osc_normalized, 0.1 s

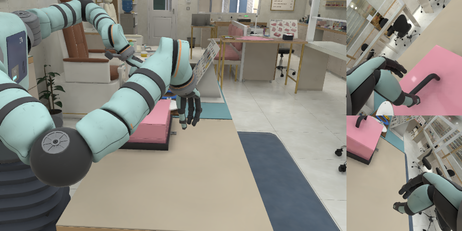R 519 -198 182, 0 0 -100, 71 71 0, 19, tips 13 24 105, 18 55 105, 3 55 105. L 447 169 176, 0 0 -100, -97 26 0, 55, tips 13 -5 104, 18 -74 105, 4 -73 105. Base. Camera 331 -881 466, 20 91 -35, 98 -21 2

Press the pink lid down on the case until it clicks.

[0.000, 0.000, 0.000, 0.000, 0.000, 0.000, 0.52, 0.000, 0.000, 0.000, 0.000, 0.000, 0.000, 0.000, 0.000, 0.000, -0.041, 0.000, 0.075, 0.000, 0.000, 0.000, -0.48, 0.000, 0.000, 0.000, 0.000, 0.000, 0.000, 0.000, 0.000, 0.000, 0.000, 0.000, 0.000]
